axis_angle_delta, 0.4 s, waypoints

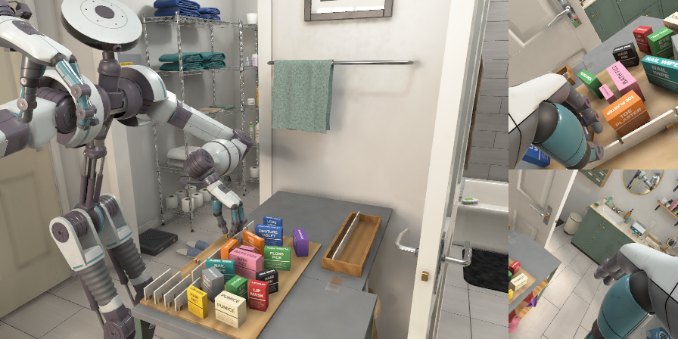R 405 -563 1390, 0 0 -100, 100 0 0, 119, tips 21 -14 152, 30 130 154, 6 130 155. L 490 2 913, 5 -1 -100, -99 16 -6, 12, tips 21 -42 153, 33 -74 154, 9 -74 154. Base. Camera 951 -1081 1490, -31 90 -29, 95 32 -1

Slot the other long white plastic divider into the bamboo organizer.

right position: 0.0 0.0 0.0
left position: -0.1 -0.1 -4.8; rotation: 0.20 0.98 0.00 0.7; gripper: 1.8; thumb: 0.0 0.3 0.0; index: 0.0 -0.3 0.0; middle: 0.0 -0.3 0.0
base: 0.0 0.0 0.0
